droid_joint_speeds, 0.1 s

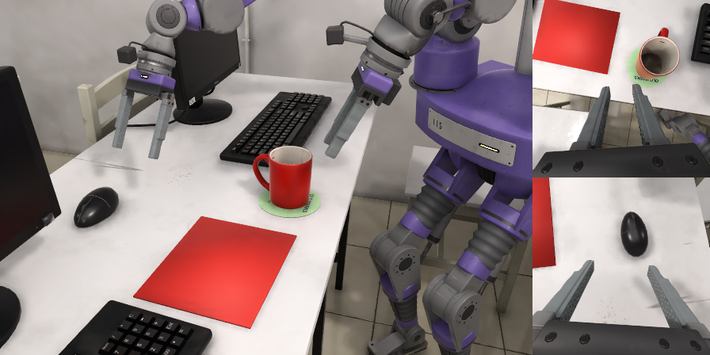R joints 6 46 110 21 59 137, 694 -182 104, 41 25 -88, 51 -86 0, 80. L joints -7 6 126 12 60 151, 437 74 159, 35 -24 -90, -52 -86 3, 32. Torso joints 276. Camera 866 647 487, -41 -77 -48, -88 47 0

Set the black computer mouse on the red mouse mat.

[-0.05, 0.71, -0.51, -0.03, -0.02, 0.05, 0.00, 0.47, -0.27, -0.21, 0.25, 0.12, -0.52, 0.60, 0.000]
